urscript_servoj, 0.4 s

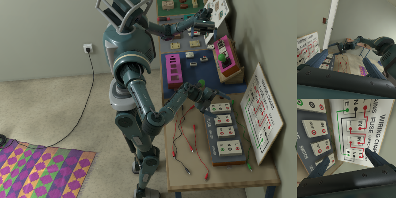R joints 54 74 -76 134 13 -66 -21, 472 -291 1040, 82 -9 -56, 57 18 80, 110. L joints 42 30 -21 102 -59 75 -42, 431 59 1230, -15 -99 -7, -98 14 14, 110. Torso joints 487. Base. Camera 200 -1568 2320, -5 73 -68, 100 -2 -9
servoj([0.9454, 1.2860, -1.3207, 2.3383, 0.2252, -1.1591, -0.3679]) # right
rq_move(0) # right
servoj([0.7304, 0.5314, -0.3731, 1.7819, -1.0280, 1.3060, -0.7260]) # left
rq_move(0) # left
set_torso([0.487])
set_base([0.000, 0.000, 0.0000])

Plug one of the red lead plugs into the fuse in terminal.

servoj([1.1856, 1.1751, -1.6492, 2.3541, 0.4588, -1.4310, -0.3541]) # right
servoj([0.7313, 0.5312, -0.3729, 1.7819, -1.0276, 1.3061, -0.7248]) # left
